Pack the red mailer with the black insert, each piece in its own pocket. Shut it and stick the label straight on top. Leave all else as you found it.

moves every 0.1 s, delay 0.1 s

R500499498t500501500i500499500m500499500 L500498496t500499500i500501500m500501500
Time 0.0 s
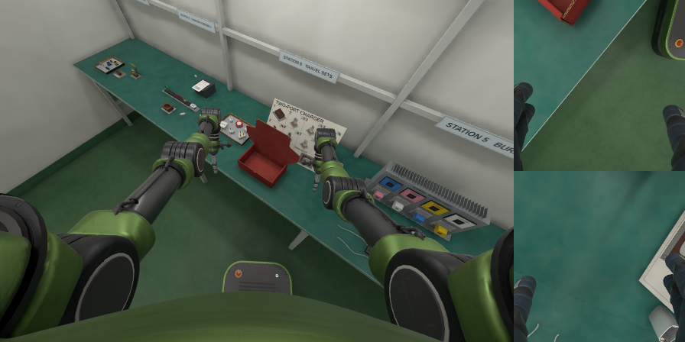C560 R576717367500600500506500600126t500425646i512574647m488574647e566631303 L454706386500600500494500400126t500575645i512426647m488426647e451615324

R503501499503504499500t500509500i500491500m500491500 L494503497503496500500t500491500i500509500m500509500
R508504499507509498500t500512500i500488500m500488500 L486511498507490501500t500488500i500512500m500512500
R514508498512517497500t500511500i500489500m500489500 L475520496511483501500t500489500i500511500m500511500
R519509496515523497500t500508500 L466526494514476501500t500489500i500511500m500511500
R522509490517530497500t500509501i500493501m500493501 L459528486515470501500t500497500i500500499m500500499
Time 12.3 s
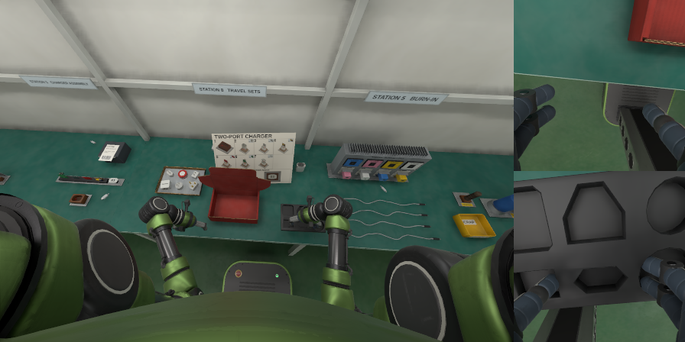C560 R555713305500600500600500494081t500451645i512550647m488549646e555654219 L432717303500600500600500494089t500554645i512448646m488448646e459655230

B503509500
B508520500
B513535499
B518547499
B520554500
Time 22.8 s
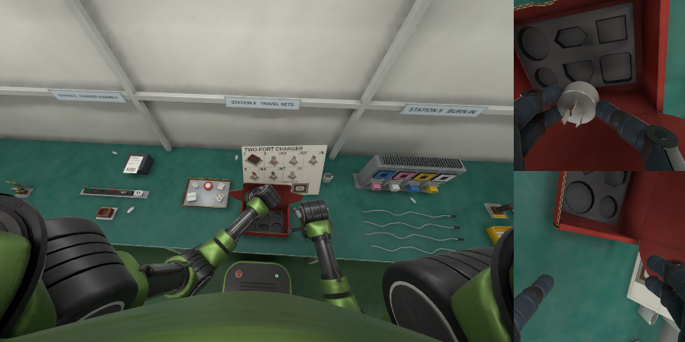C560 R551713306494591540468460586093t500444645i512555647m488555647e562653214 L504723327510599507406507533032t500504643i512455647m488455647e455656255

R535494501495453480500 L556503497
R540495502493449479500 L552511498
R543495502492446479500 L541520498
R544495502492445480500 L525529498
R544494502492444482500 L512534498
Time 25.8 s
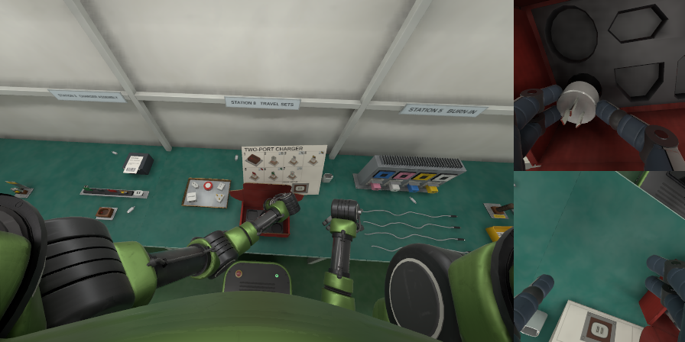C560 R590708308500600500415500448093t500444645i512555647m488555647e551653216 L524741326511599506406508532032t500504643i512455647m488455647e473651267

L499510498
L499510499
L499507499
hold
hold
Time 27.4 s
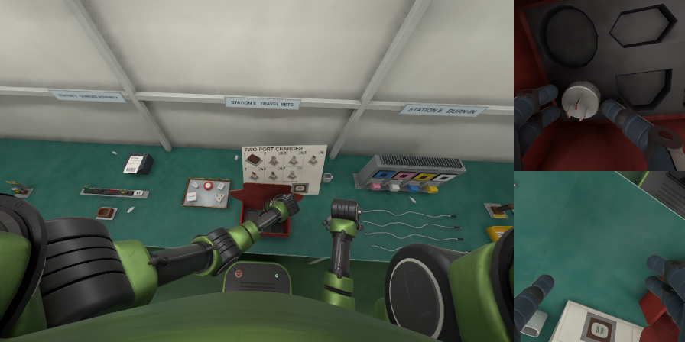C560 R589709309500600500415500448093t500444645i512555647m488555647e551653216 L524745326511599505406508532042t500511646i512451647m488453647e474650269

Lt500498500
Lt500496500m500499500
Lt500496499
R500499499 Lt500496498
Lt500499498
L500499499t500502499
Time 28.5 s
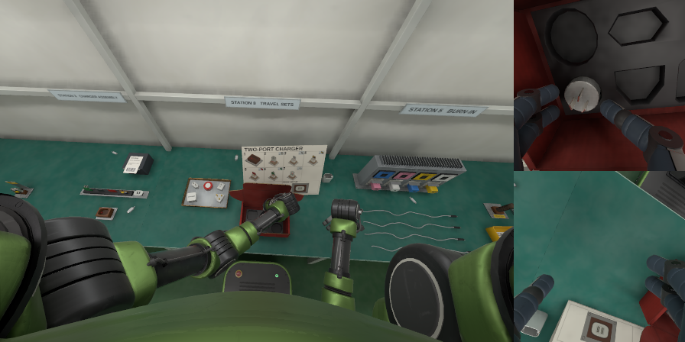C560 R590708308500600500415500448093t500444645i512555647m488555647e551653216 L524741326511599505406508532041t500510645i512451647m488452647e472651266

L474461494501479498500
L459475491502465495500
L446487488503455492500
L438494486504449489500
L435497485505447488500
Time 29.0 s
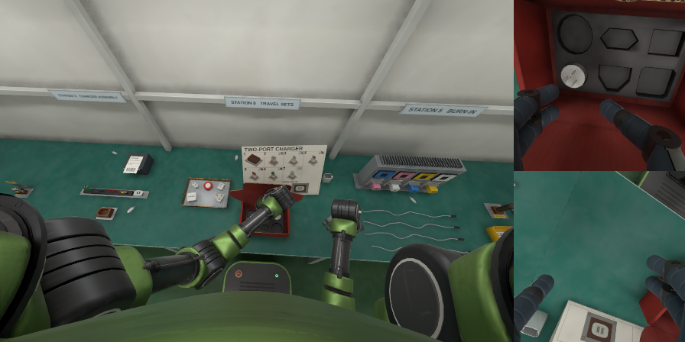C560 R590708308500600500415500448093t500444645i512555647m488555647e550653216 L514726324513599511401513503041t500509646i512451647m488451647e461655260

L434498485505445487500
L434499484504443488500
L435499485502442489500
L436499487500441490500
L438499492499440491500
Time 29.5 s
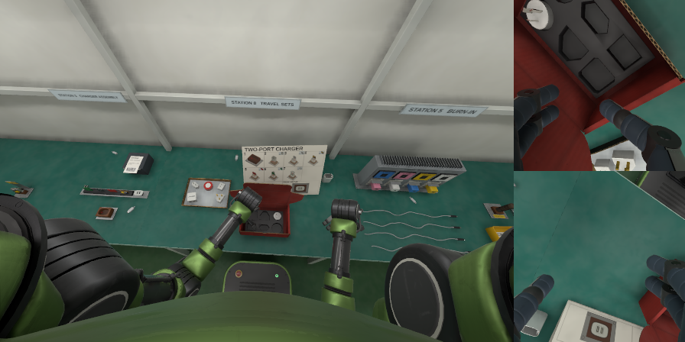C560 R590708308500600500415500448093t500444645i512555647m488555647e551653216 L489726319515595527428530437041t500509646i512451647m488451647e446657244

L439500497497440491500
L441501505496441491500
L443503512495442491500
L445504521494443489500
L446505528495445488500
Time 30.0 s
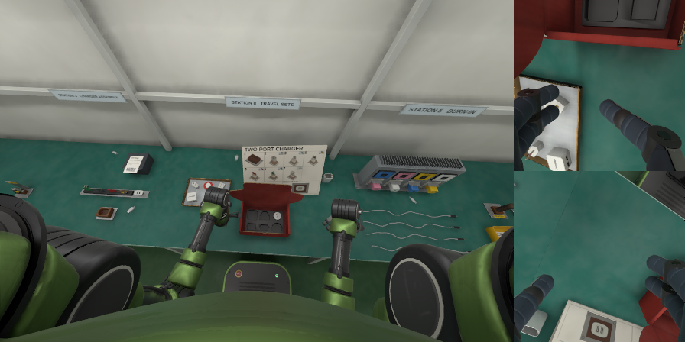C560 R590708309500600500415500448093t500444645i512555647m488555647e551653216 L465726320503595531500531405041t500509646i512451647m488451647e445656235

L447505534496445488500
L448505538499445488500
L449506539501445488500
L449506539504444488500
L449506539505444489500
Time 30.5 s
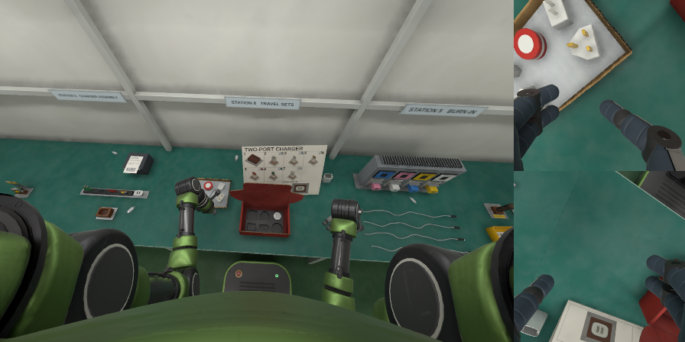C560 R590708308500600500415500448093t500444645i512555647m488555647e551653216 L444728333497596526570521431041t500509646i512451647m488451647e448657246

L450506539506444489500
L454506536506447490500
L460507530506452491500
L471512522505466494500
L481516514503480497500
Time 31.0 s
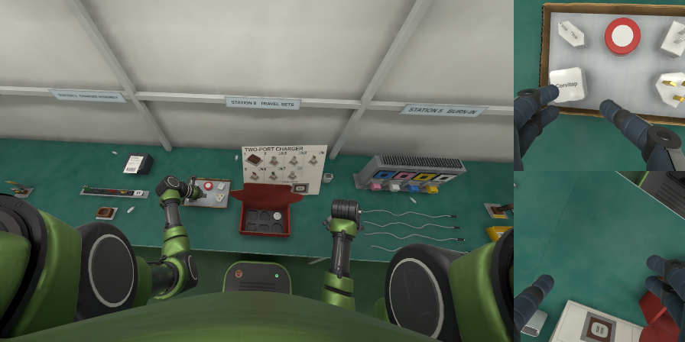C560 R590708308500600500415500448093t500444645i512555647m488555647e551653216 L426731348491596528600510498041t500509646i512451647m488451647e445656254

L490514507
L496509502
hold
hold
hold
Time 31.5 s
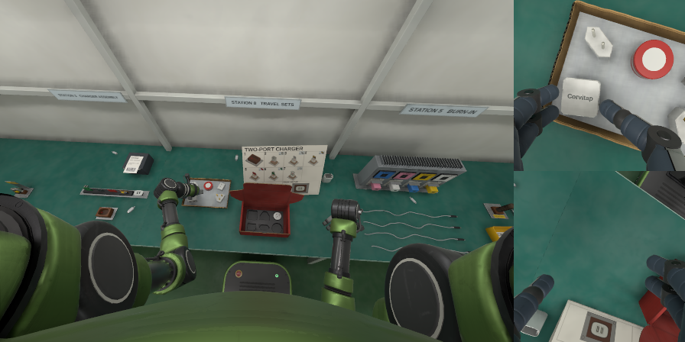C560 R590708308500600500415500448093t500444645i512555647m488555647e551653216 L421736352489595529599507515041t500509646i512451647m488451647e443656257

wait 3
L501499499
hold
hold
Li500486500m500487500
hold
hold
Lm500495499
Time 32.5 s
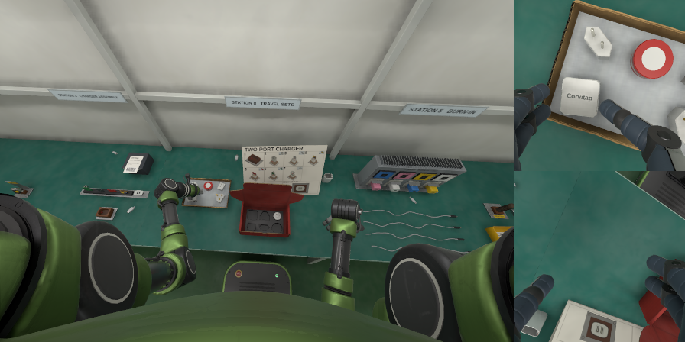C560 R590708308500600500415500448093t500444645i512555647m488555647e551653216 L421736351489595529599507515052t500509646i512440647m488441647e443656257

hold
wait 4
L501506502
L501513504501499499500
L501519504
L500520502
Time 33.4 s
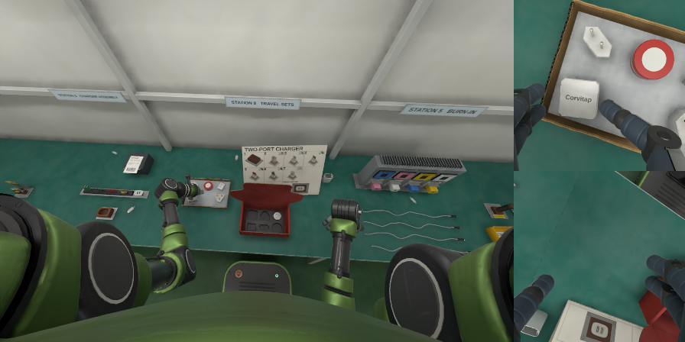C560 R590708308500600500415500448093t500444645i512555647m488555647e551653216 L421737352489595529599507515054t500509646i512438647m488437646e443656258

L500520501
L500518500
L500513499
hold
hold
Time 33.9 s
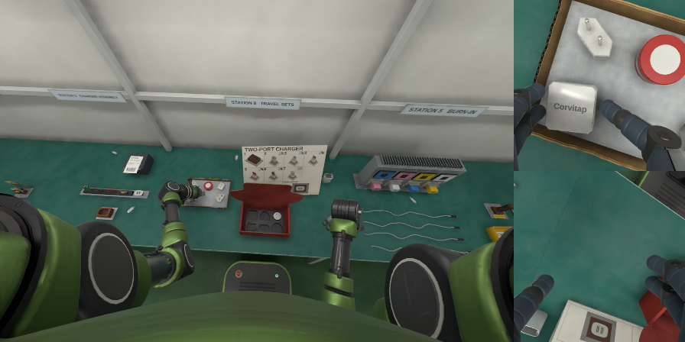C560 R590708308500600500415500448093t500444645i512555647m488555647e551653216 L421744353490595530599506516054t500509646i512438647m488437646e441655262

hold
hold
Lt500494497i500504500m500507501
hold
Li500504501
Li500504500m500506500
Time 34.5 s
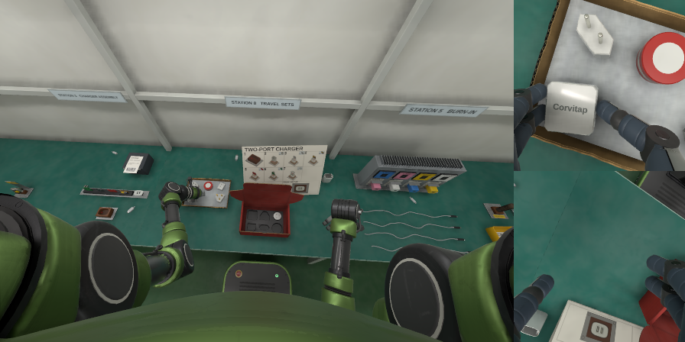C560 R590708308500600500415500448093t500444645i512555647m488555647e551653216 L421746353490595530599506516046t500505643i512441647m488442647e441655262

Lt500497499i500504500m500507501
Lt500495498
Lt500494497i500504500
Lt500492496i500505500
Lt500492495
Lt500491495
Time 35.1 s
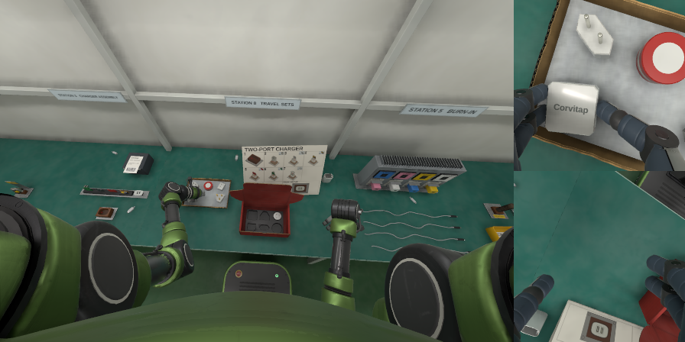C560 R590708308500600500415500448093t500444645i512555647m488555647e551653216 L421746353490595530599506516044t500504643i512443647m488443647e441655262

hold
hold
L501487499
L502475498
L508461494500501500500
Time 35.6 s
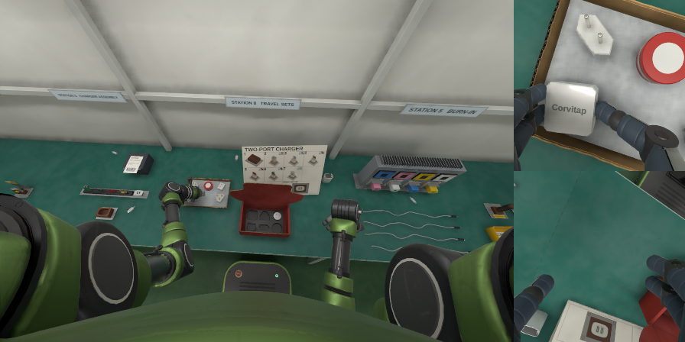C560 R590708308500600500415500448093t500444645i512555647m488555647e551653216 L421745353490595530599506516043t500503642i512442647m488442647e441655262

L517455488500502500500
L532460478500503500500
L546470468500504500500
L556479461500504500500
L560483458500505500500
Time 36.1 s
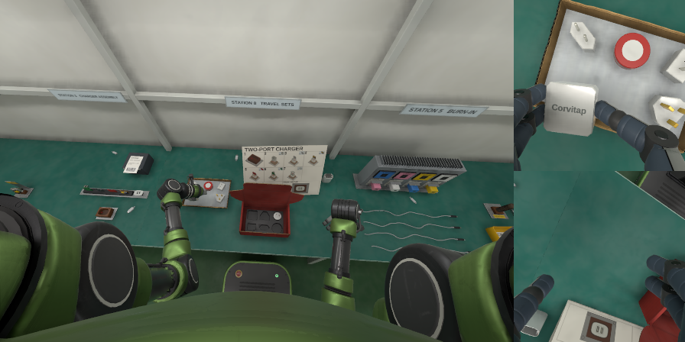C560 R590708308500600500415500448093t500444645i512555647m488555647e551653216 L427732349490595530599506514043t500502642i512442647m488442647e447657250

L562484457500505500500
L562485458500505500500
L564486461500505500500
L566488465500505500500
L569491472500506499500
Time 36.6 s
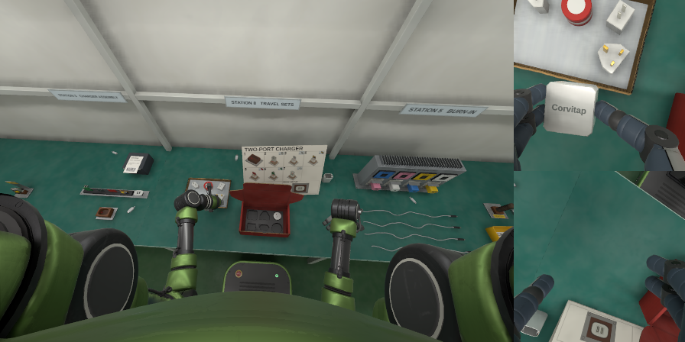C560 R590708308500600500415500448093t500444645i512555647m488555647e551653216 L453725332491595530599507507043t500502642i512442647m488442647e450655229

L571493479500506499500
L573496489501506499500
L575498497501505499500
L576501503500505499500
L573503505500505499500
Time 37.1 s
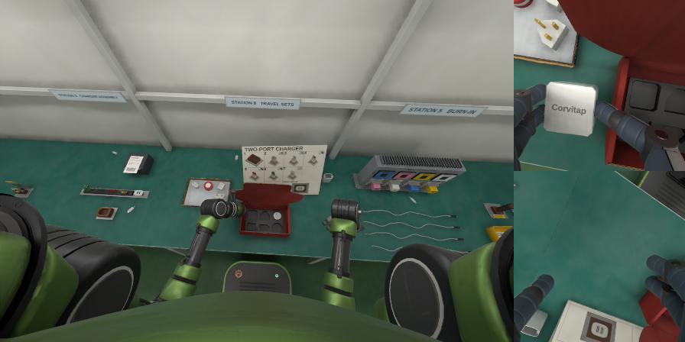C560 R590708309500600500415500448093t500444645i512555647m488555647e551653216 L481722324493595531600507500043t500502642i512442647m488442647e441654226

L561512505500504499500
L545521504500503499500
L527530502
L513535501
L504535500
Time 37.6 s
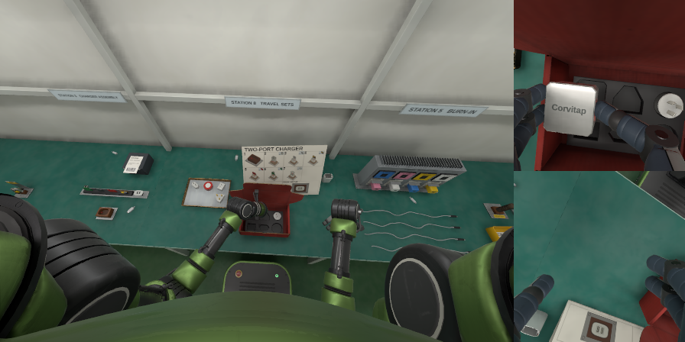C560 R590708308500600500415500448093t500444645i512555647m488555647e551653216 L503728326495595531600507495043t500502642i512442647m488442647e442656238

L501532500
L499523499
hold
hold
hold
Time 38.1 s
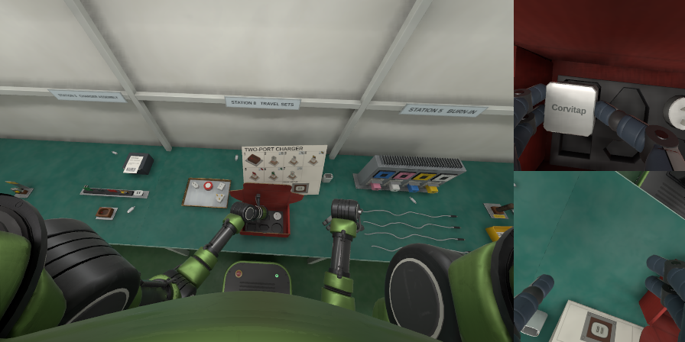C560 R590708308500600500415500448093t500444645i512555647m488555647e551653216 L504739326496595531600506495043t500502642i512442647m488442647e444657241

hold
L501503500499501502500
L501507501498501504500
L501510501
L501511500
L500511499
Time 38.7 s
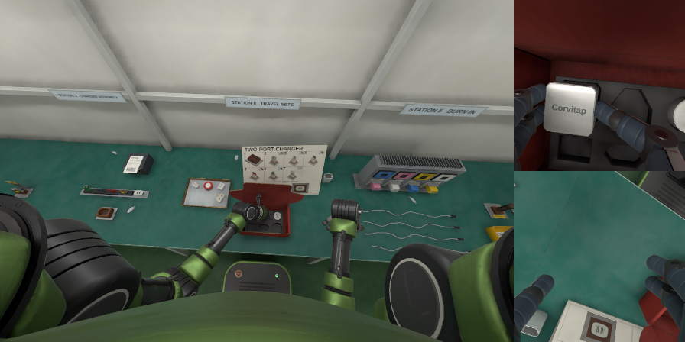C560 R590708308500600500415500448093t500444645i512555647m488555647e551653216 L504741326493595530599509494043t500502642i512442647m488442647e445657243

L500510499
L500507499
hold
hold
hold
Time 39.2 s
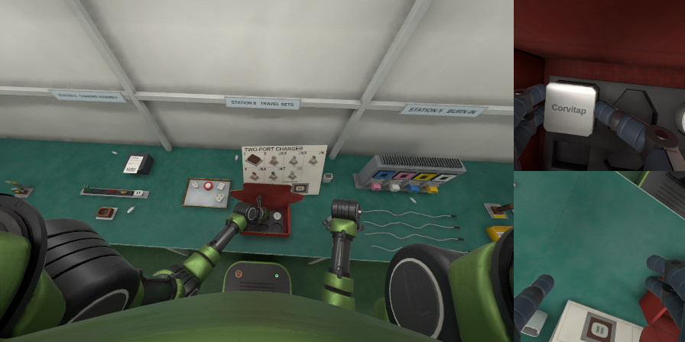C560 R590708308500600500415500448093t500444645i512555647m488555647e551653216 L504745326493595530599510494043t500502642i512442647m488442647e446657245

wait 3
L499500499
hold
hold
L499499499
hold
hold
Lt500506503i500497500m500497500
Lt500510504i500496500m500496500
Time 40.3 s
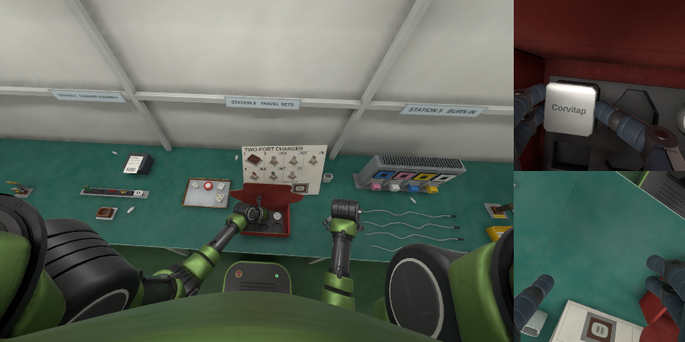C560 R590708308500600500415500448093t500444645i512555647m488555647e551653216 L504745326493595530599510494044t500503642i512442647m488442647e446657245

Lt500511505m500496500
Lt500506503i500497500m500497500
Lt500502501i500499500m500499500
Lt500499499
Lt500496498i500501500m500501500
Lt500493497
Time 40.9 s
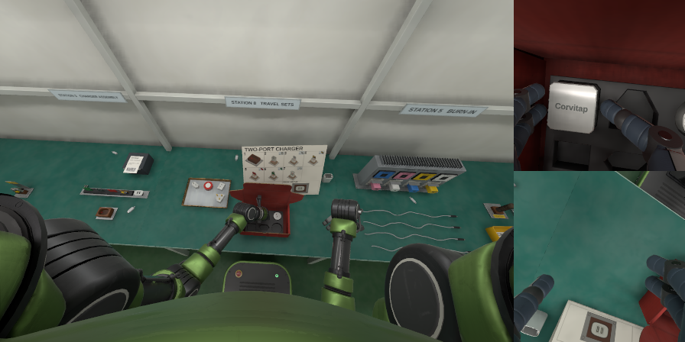C560 R590708309500600500415500448093t500444645i512555647m488555647e551653216 L504745326493595530599510494055t500510645i512438647m488438647e446657245

Lt500492496
Lt500497499
Lt500501501
Lt500505503
Lt500503502m500499500
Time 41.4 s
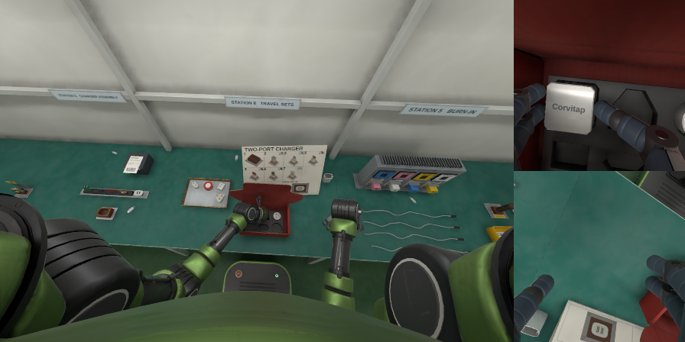C560 R590708308500600500415500448093t500444645i512555647m488555647e551653216 L504745326493595530599510494048t500504643i512438647m488439647e446657245

Li500499500m500499499
L500498499
L499489499t500500499
L499478499
L499463499
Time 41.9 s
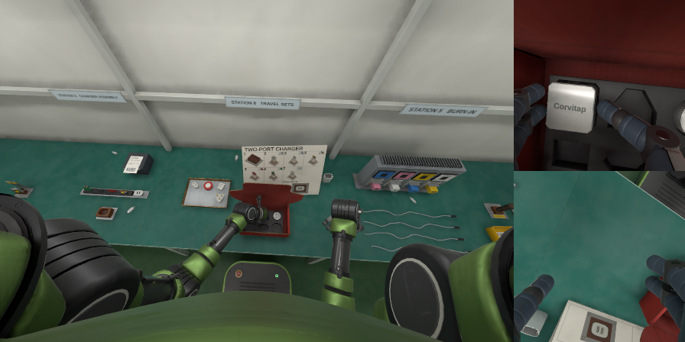C560 R590708308500600500415500448093t500444645i512555647m488555647e551653216 L504744326493595530599510494051t500506644i512438647m488438647e446657245

L497453498500499500500
L484453494499494499500
L468460488497489497500
L451474482496484495500
L440485480495480494500
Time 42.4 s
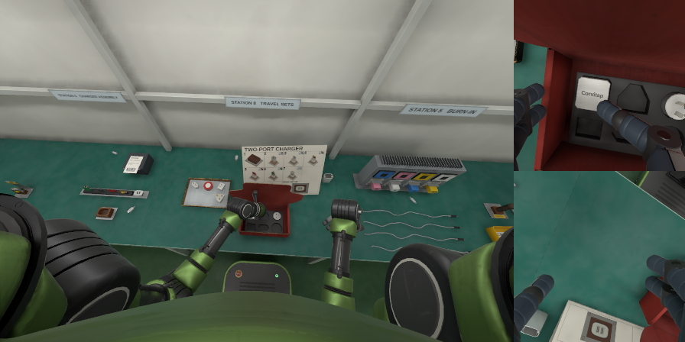C560 R590708308500600500415500448093t500444645i512555647m488555647e551653216 L498728324493596528600508501052t500506644i512438647m488438646e442656238

L433494482495478494500
L430498489495476494500
L429501498494476495500
L430503507494475496500
L433505519494474496500
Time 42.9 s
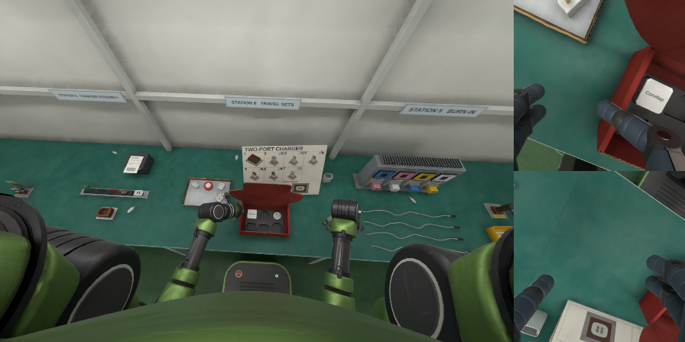C560 R590708309500600500415500448093t500444645i512555647m488555647e551653216 L475725320494598519596501527052t500506644i512438647m488438646e442653223

L438506531494474496500
L450507546493472497500
L464507558493472498500
L481506567493472499500
L494506571494474499500
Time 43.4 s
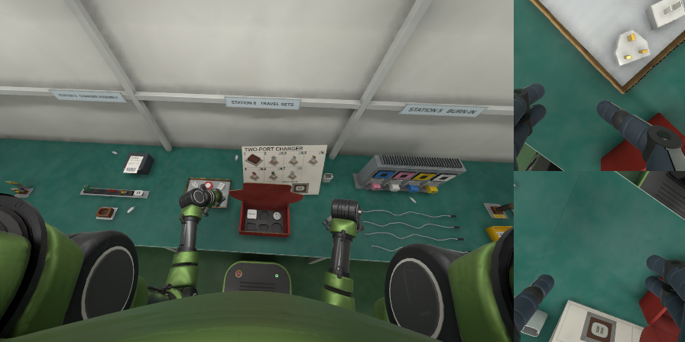C560 R590708309500600500415500448093t500444645i512555647m488555647e551653216 L452728335495600507578500562052t500506644i512438647m488438646e449656233

L503505573494475499500
L508505572494476499500
L509505570494476500500
L510506565495477500500
L507511549497483500500
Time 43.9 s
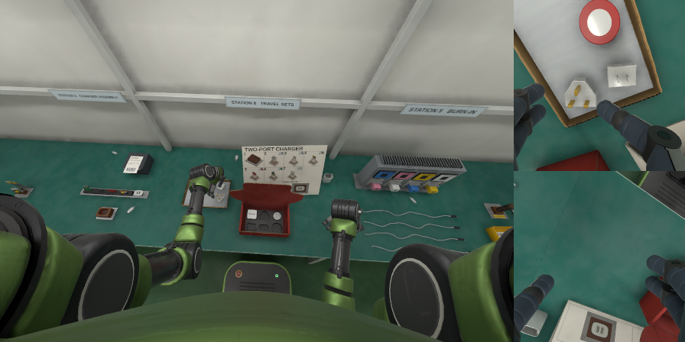C560 R590708308500600500415500448093t500444645i512555647m488555647e551653216 L453731362495600495553506584052t500506644i512438647m488438646e447655263

L505516532
L502514515500495499500
hold
hold
hold
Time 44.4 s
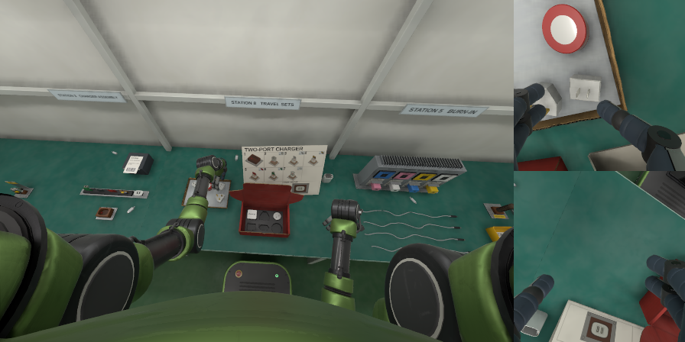C560 R590708308500600500415500448093t500444645i512555647m488555647e551653215 L455736373497600493542508590052t500506644i512438647m488438646e448651279

hold
hold
Lt500503502i500508500m500508500
hold
hold
hold
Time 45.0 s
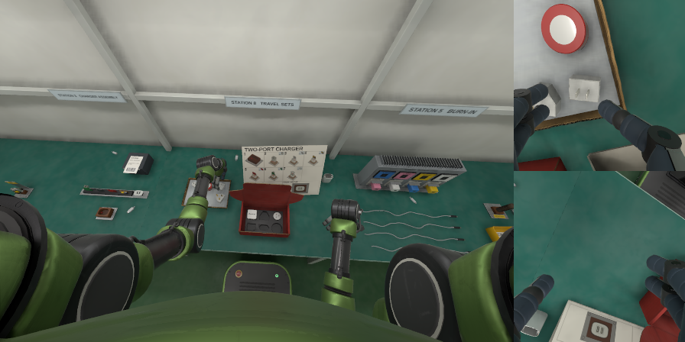C560 R590708308500600500415500448093t500444645i512555647m488555647e551653216 L455736373497600493542508590048t500508645i512443647m488443646e448651279

hold
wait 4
L500507500500499501500
L499515501500498501500
L499521501
L499521501
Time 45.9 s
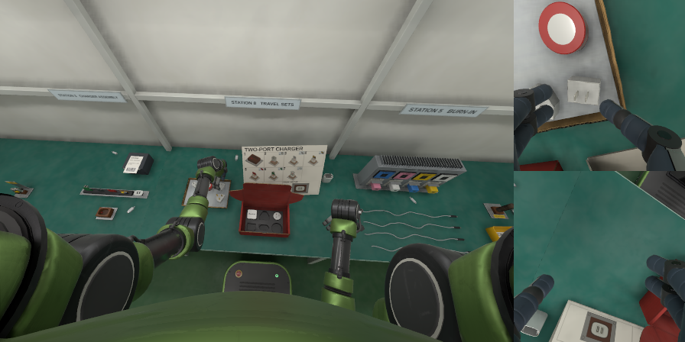C560 R590708308500600500415500448093t500444645i512555647m488555647e551653216 L455739373496600493541508591047t500509646i512445647m488445646e448650281

L500520500
L500519499
L500513499
L500507499
hold
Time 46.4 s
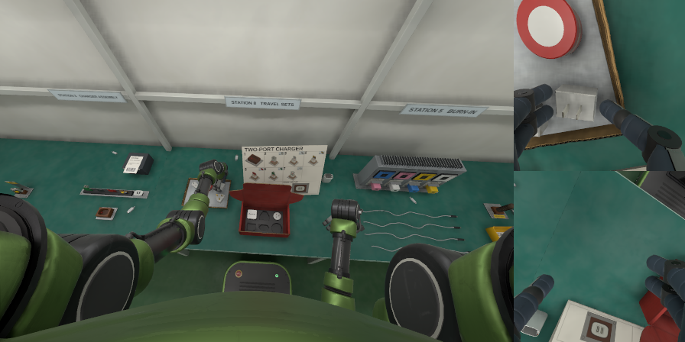C560 R590708308500600500415500448093t500444645i512555647m488555647e551653216 L455746374496600493541508591047t500509646i512445647m488445646e448648285

hold
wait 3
Lt500494498i500508501m500509501
Lt500494498
Lt500495497i500507500
Lt500497498i500505500m500506500
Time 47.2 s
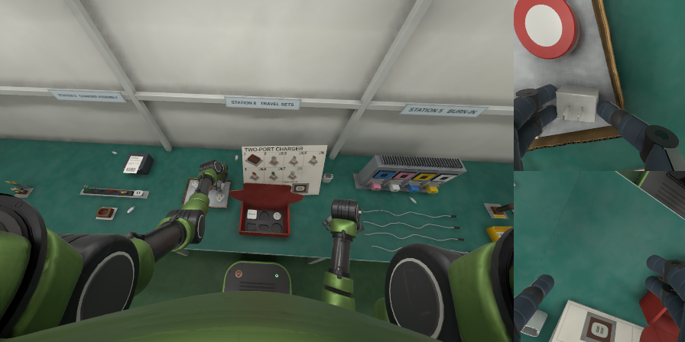C560 R590708308500600500415500448093t500444645i512555647m488555647e551653216 L455747374496600493541508591038t500506644i512450647m488451647e448648286

Lt500495497i500506500m500506500
Lt500493496i500508500m500507500
Lt500492495i500508500m500508500
Lt500491495i500509500
Lt500491495
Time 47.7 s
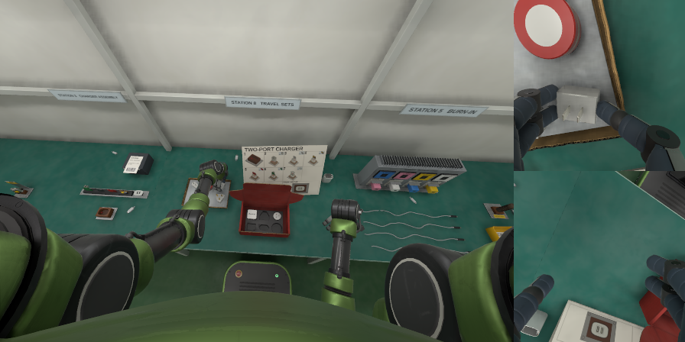C560 R590708308500600500415500448093t500444645i512555647m488555647e551653216 L455747374496600493541508591035t500504643i512452647m488452647e448648286

Lt500492496
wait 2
L500488499
L500477498
L500463492
L500456482
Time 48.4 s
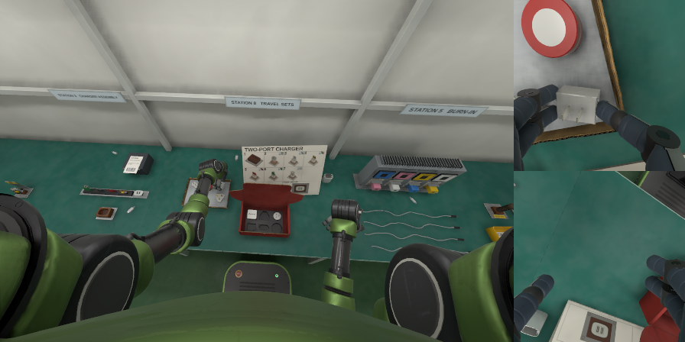C560 R590708308500600500415500448093t500444645i512555647m488555647e551653215 L455743374496600493541508591035t500504642i512452647m488452647e448649284

L501459465500501500500
L501468448
L502477435499502500500
L502482429499502500500
L503484427
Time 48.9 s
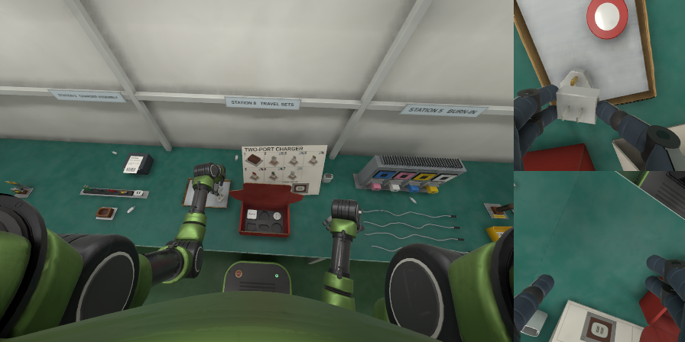C560 R590708308500600500415500448093t500444645i512555647m488555647e551653216 L455730358496600493542508590035t500504642i512452647m488452647e448655264

L504485426500502500500
L508485427500503499500
L515486430500507499500
L529489439500520499500
L543493449500534499500
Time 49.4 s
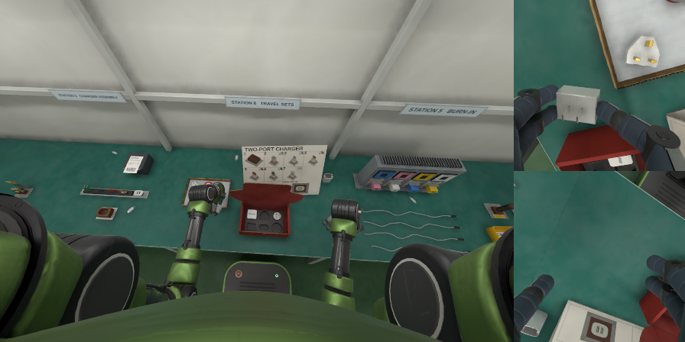C560 R590708308500600500415500448093t500444645i512555647m488555647e551653216 L458724331496600494547507588035t500504642i512452647m488452647e447656235

L556496462500545499500
L564499472500549499500
L569500478499552499500
L571502481499552500500
L569503482499551500500
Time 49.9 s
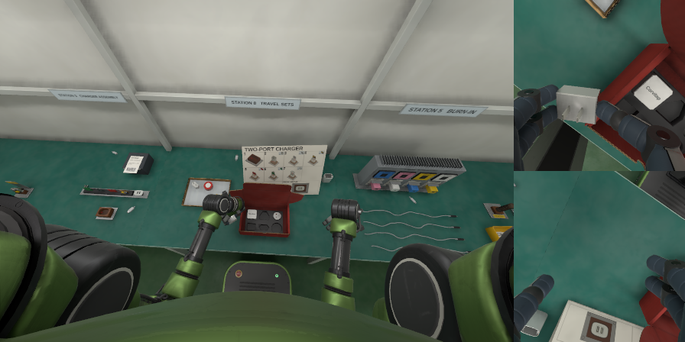C560 R590708309500600500415500448093t500444645i512555647m488555647e551653216 L478723318493600497585507553035t500504642i512452647m488452647e442655228

L563506484499548500500
L549513487499537499500
L534521491499524499500
L519530495
L509534498500505499500
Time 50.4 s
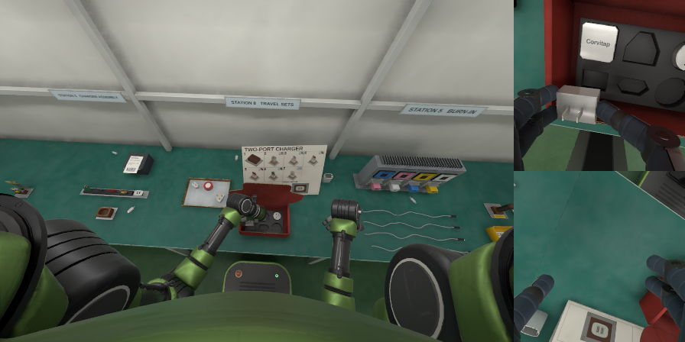C560 R590708308500600500415500448093t500444645i512555647m488555647e551653216 L500727311492600500600508496035t500504642i512452647m488452647e443656239

L503535498
L501531499
L500522499
hold
hold
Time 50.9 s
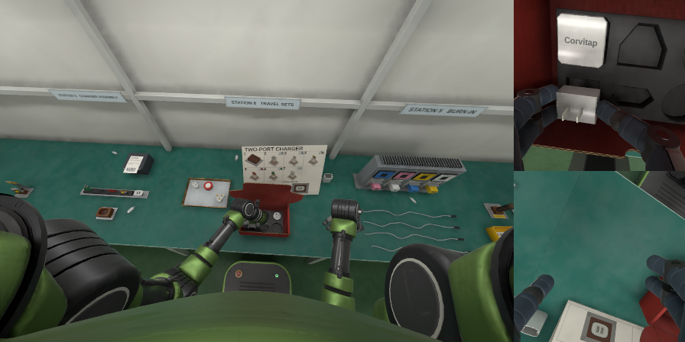C560 R590708308500600500415500448093t500444645i512555647m488555647e551653216 L502739311492600500599508493035t500504642i512452647m488452647e445657242

hold
hold
hold
L498503499501501503500
L498507500502502505500
L498510500502502505500
